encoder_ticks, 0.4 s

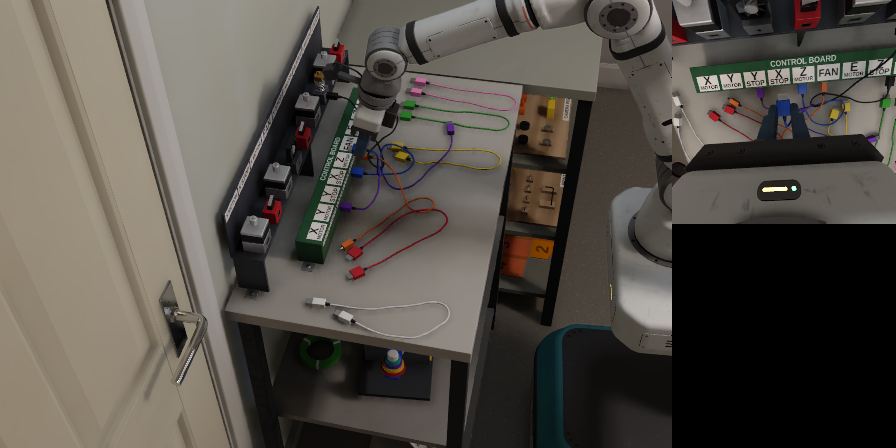R joints 0 22 93 -2 52 7, 648 -3 138, 23 -2 -97, -11 -99 0, 18. Torso joints 400. Base. Camera 438 1260 1314, 14 -66 -73, -99 -15 -6
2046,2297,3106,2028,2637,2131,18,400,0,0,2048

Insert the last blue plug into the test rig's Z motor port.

2128,2357,3034,2052,2648,2035,0,400,0,0,2048
